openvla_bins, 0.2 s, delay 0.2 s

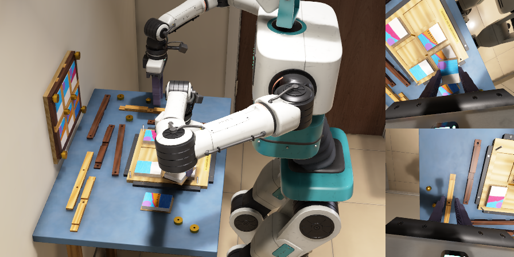R -117 -103 2034, -2 79 61, -14 60 -79, 31. L -39 112 1729, -1 80 60, 88 29 -37, 54. Base. Camera 1207, 1 -80 -60

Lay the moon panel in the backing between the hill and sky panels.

128 128 128 128 128 128 61 116 117 142 128 72 87 87 128 128 128
